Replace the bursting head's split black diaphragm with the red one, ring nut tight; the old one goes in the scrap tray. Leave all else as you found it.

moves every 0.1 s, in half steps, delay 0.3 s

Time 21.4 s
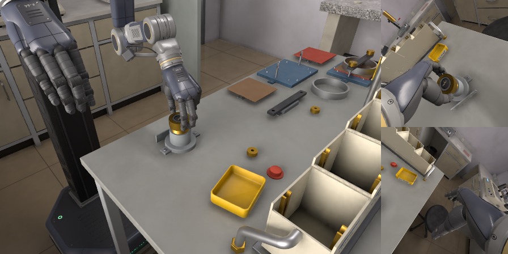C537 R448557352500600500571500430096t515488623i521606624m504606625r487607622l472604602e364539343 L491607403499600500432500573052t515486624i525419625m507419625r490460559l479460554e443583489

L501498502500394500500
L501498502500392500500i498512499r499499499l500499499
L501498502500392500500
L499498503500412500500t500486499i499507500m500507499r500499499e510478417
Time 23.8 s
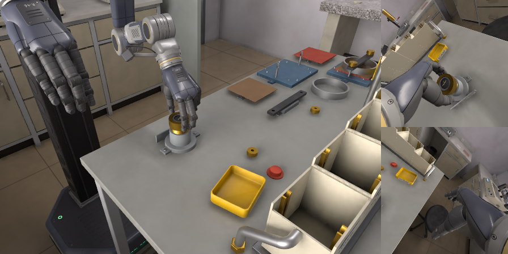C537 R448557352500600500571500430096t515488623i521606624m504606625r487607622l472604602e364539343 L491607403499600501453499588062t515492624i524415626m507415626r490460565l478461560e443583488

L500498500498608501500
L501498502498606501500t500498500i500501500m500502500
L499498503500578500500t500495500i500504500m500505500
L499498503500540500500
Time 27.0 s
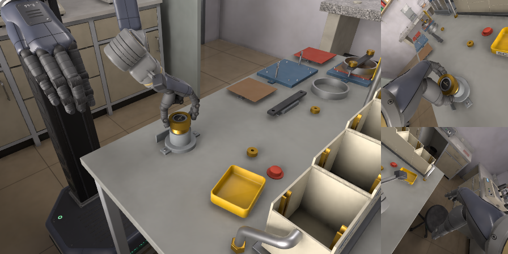C537 R448557352500600500571500430096t515488623i521606624m504606625r487607622l472604602e364539343 L491607403500600501414500448062t516491624i524415625m506415625r491460559l478460554e454578462

L498498505500604500500r500500502l500500502
L499498503500604500500r500500502l500500502
L501500502498602501500
L501500502498600501500r500500502
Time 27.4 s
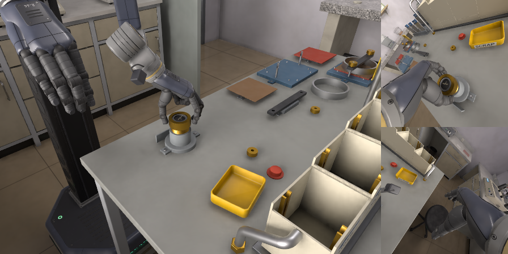C537 R448557352500600500571500430096t515488623i521606624m504606625r487607622l472604602e364539343 L491607403499600500400499499062t515491624i524415625m506415625r491460563l478460557e451581473

L499498503497596499500
L501498502497592499500
L501500502500594500500
L501500502500596500500
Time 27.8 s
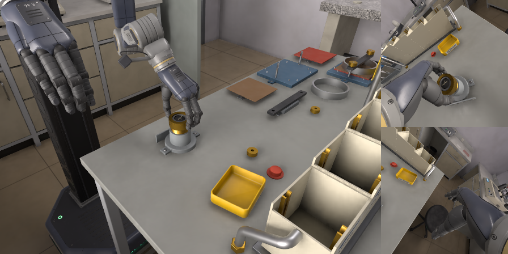C537 R448557352500600500571500430096t515488623i521606624m504606625r487607622l472604602e364539343 L491607403499600501428499569062t515491624i524415625m506415625r491460566l479461559e444583487

L499500503498600501500
L498498501498604501500
L498498501500606500500
L499498503500602500500t500497500i500503500m500503500
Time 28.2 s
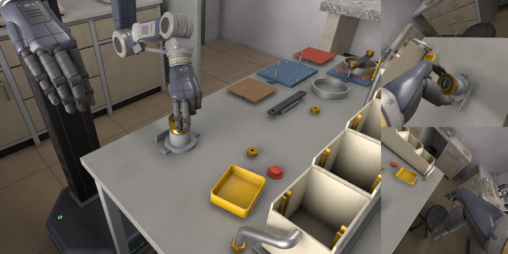C537 R448557352500600500571500430096t515488623i521606624m504606625r487607622l472604602e364539343 L491607403500600501491499600062t515491624i524415625m506415625r491460566l479461559e445583485

L499498503498572501500t500495500i500505500m500505500
L501498502500534500500
L499498503500506500500t500496500i500505500m500505500
L497498503500488500500i499502500m500502500
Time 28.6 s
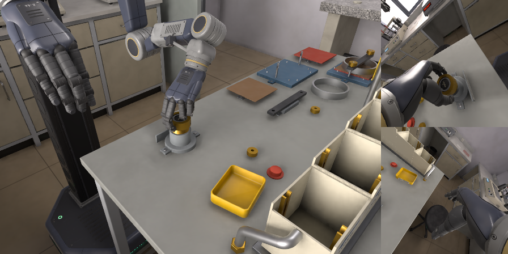C537 R449557352500600500571500430096t515488623i521606624m504606625r487607622l472604602e364539343 L491607402500600500565500576057t515489624i524417625m506417626r491460566l479461559e461580472

L497500503500452500500t500489499i499505500m500506499r499499498l500500499
L499500503500414500500t502480497i499509499m500509497r500500497l501500497
L499500503500396500500t503478497i499510499m500511498
L499500503500394500500t503477496i499512498m500512497r500500497
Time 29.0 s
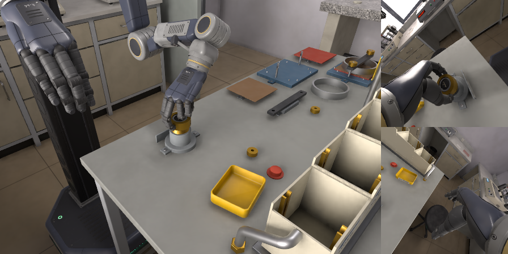C537 R448557352500600500571500430096t515488623i521606624m504606625r487607622l472604602e364539343 L491606402500600500561500579055t514488625i524419626m506419626r491460566l479461559e461580472

L501498502500398500500r500500497l500500498
L501498502499404498500m500513497l500500498
L499498503501406497500r500500497l500500498
L499498503500406500500r500500497l500499498
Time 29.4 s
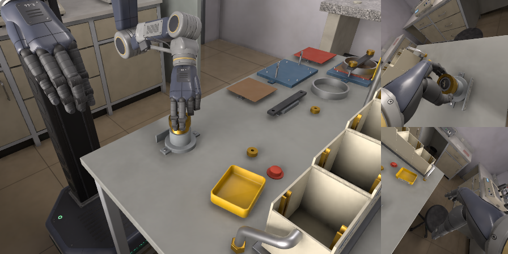C537 R448556352500600500571500430096t515488623i521606624m504606625r487607622l472604602e364539343 L491607403499600500480499598052t515486624i524419625m506419625r490460562l479460556e445583485

L499500503500406500500
L499500503500402500500r500499498l500499498
L501498502500398500500
L501498502502394499500
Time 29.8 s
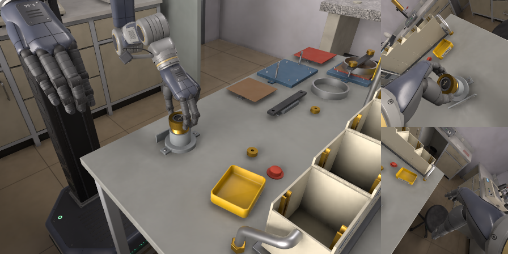C537 R448557352500600500571500430096t515488623i521606624m504606625r487607622l472604602e364539343 L491607402499600500421499562052t516486624i524419625m506419625r491460559l479460553e444583488

L501498502502392499500r499499499l500499499
L501498504499392498500
L500498504500408500500t500485498i499508499m500508498r500499499
L500498504500452500500t500496500i500501500m500501500r501500500l500501500e500486453
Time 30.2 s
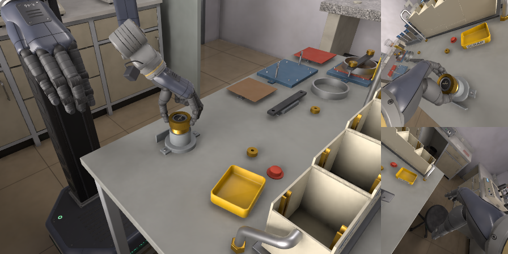C537 R448557352500600500571500430096t515488623i521606624m504606625r487607622l472604602e364539343 L491607402500600500400500497052t516486624i524419625m506420625r491459558l479459552e450582477

Lt500501500i500499500m500499500r501501501
Lt501502500i500497500m500497500r500501501
Lt500503500i500496500m500496500
hold
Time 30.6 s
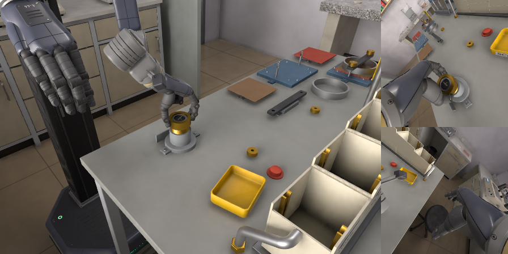C537 R449557352500600500571500430096t515488623i521606624m504606625r487607622l472604602e364539343 L491606402500600500415500448053t516487624i525419625m506419625r491459557l478459552e453579462

Lt500502500m500498500
Lt500502500r500500502l501500502
L501500502500502500500t499501500i499500500l500501503
L501500502500532500500r499499505l500501503
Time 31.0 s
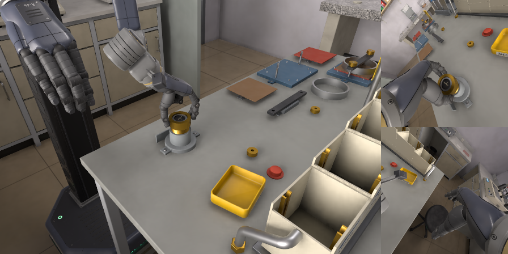C537 R448556352500600500571500430096t515488623i521606624m504606625r487607622l472604602e364539343 L491606403500600500415500448060t516490624i525415625m506415625r491460558l478459552e453579462

L499498503500576500500r500500504l500501505
L500498504498600501500
L500500504498604501500r500500502l501500504
L499500503500604500500r500500502
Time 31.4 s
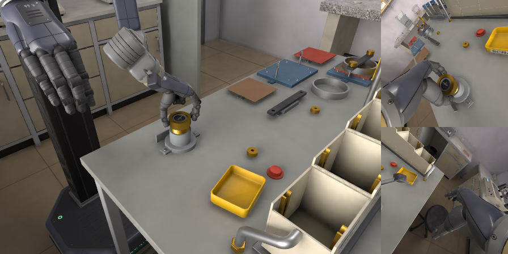C537 R448557352500600500571500430096t515488623i521606624m504606625r487607622l472604602e364539343 L491607402500600500407500464062t515492624i524415625m506415625r490459561l478460555e452579464

L498498501500602500500
L500498500498598501500r500500502
L501500502498594501500
L501500502497594499500
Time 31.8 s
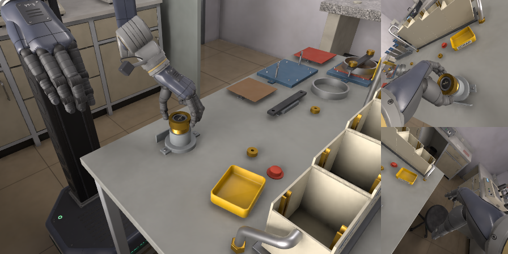C537 R448556352500600500571500430096t515488623i521606624m504606625r487607622l472604602e364539343 L491606403499600501409499541062t515492624i524415625m506415625r490459564l479461559e447583483

L501498502497594499500
L501498502500596500500
L499500503500602500500
L499498503498606501500
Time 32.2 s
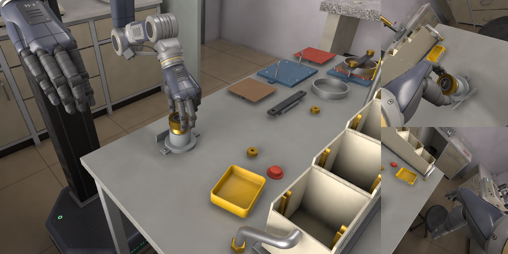C537 R448557352500600500571500430096t515488623i521606624m504606625r487607622l472604602e364539343 L491607403500600500459500591062t515492624i524415625m506415625r490459566l479461559e443583488

L501498502498606501500
L501498502500596500500t500495500i500506500m500505500
L499498503500564500500t500488500i500513500m500512500
L499498503500528500500t500488500m500512500
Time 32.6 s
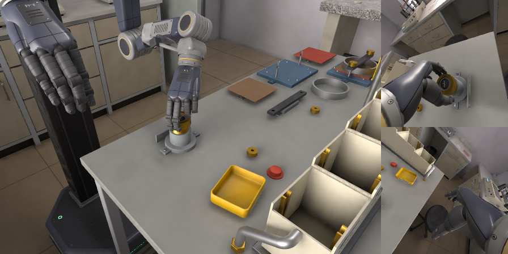C537 R449557352500600500571500430096t515488623i521606624m504606625r487607622l472604602e364539343 L491606403500600500544500590062t515492624i524415625m506415625r490459566l479461559e455581475

L497500503500502500500t500501500i499500500m501500500
L498500505500480500500t500493499i499502499m500502498r500500499l500500499
L500500504502442499500t501485498i499505499m500505498r500500497l500500497
L501500502502410499500t502481497i499508499m500508498
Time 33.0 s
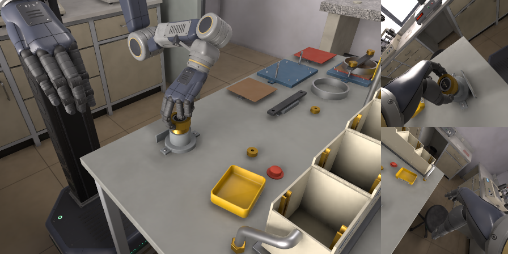C537 R448557352500600500571500430096t515488623i521606624m504606625r487607622l472604602e364539343 L491606402500600500568500573053t515488625i524420626m506420626r490459566l479461559e462579471

L499500503500396500500r500500497
L499500503500394500500i499510499m500511498r500500497l501499498
L499500503500398500500t502483498l501499498
L499500503499402498500r500500497l501499498
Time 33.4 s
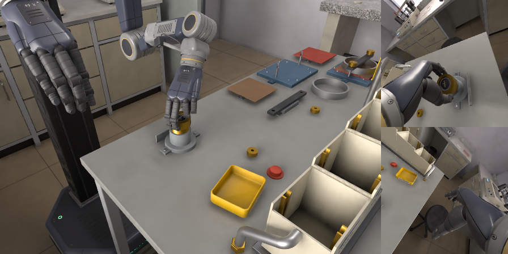C537 R448556352500600500571500430096t515488623i521606624m504606625r487607622l472604602e364539343 L491606403500600501525499597053t515486624i524419625m506419625r490459563l479461557e454582477

L499500503499404498500r500500497l500500498
L499500503500406500500
L499500503502404499500r499499497l500500498
L501500502502400499500
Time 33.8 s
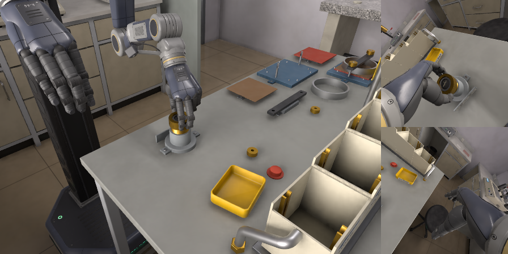C537 R448557352500600500571500430096t515488623i521606624m504606625r487607622l472604602e364539343 L491606402500600500443500582052t515486624i524419625m506419625r491459560l479459554e442583489

L501500502500396500500
L501498504500394500500m500510498r500499499l500499499
L501498502500394500500
L501498502500394500500
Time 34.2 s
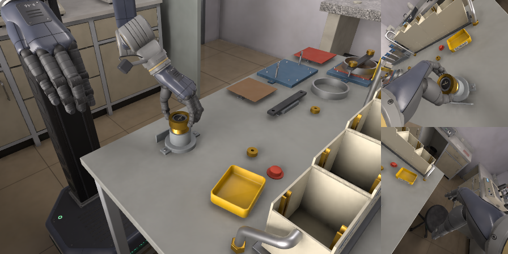C537 R448557352500600500571500430096t515488623i521606624m504606625r487607622l472604602e364539343 L491606402500600500402500521052t516487624i524419625m506420625r490459557l479459552e448583480

L499494503500418500500m500509498r500499499e506478423
L499488503500460500500e490488457
L500484504e484494480
L500482504e483496487
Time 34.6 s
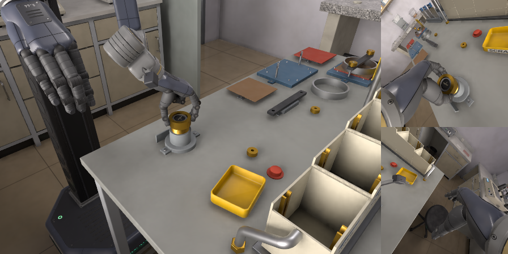C537 R448557352500600500571500430096t515488623i521606624m504606625r487607622l472604602e364539343 L491606402500600500411500455052t516487624i524420625m506420625r490458556l478458552e452580466

L499486503e486498490
L501492502
hold
hold
